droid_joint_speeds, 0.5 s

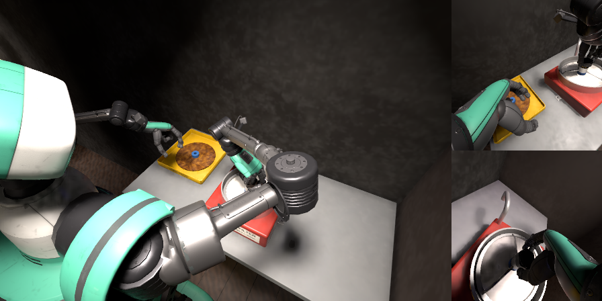R joints 99 38 -109 101 77 -108 157, 454 -224 159, 1 0 -100, -10 -100 0, 40, tips 14 19 124, 24 74 125, 6 75 126, -10 43 56, -22 42 51. L joints 55 63 -59 129 61 -56 58, 417 81 206, -11 -40 -91, -97 25 0, 51, tips 15 -14 125, 23 -80 126, 7 -80 125, -10 -40 66, -21 -39 60. Torso joints 324. Base. Camera -40 -416 804, 63 37 -69, 48 -87 -2

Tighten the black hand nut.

[0.15, 0.12, -0.16, 0.29, -0.24, 0.22, -0.40, 0.44, 0.001, -0.021, 0.001, -0.002, 0.019, 0.001, 0.001, 0.019, 0.001, 0.001, -0.001, 0.007, 0.000, 0.000, 0.000, 0.01, 0.00, 0.00, 0.01, 0.00, -0.01, 0.01, 0.46, 0.000, 0.000, 0.000, 0.000, 0.000, 0.000, 0.000, 0.000, 0.000, 0.000, 0.000, 0.000, 0.000, 0.000, 0.000, -0.002, 0.000, 0.000, 0.000]
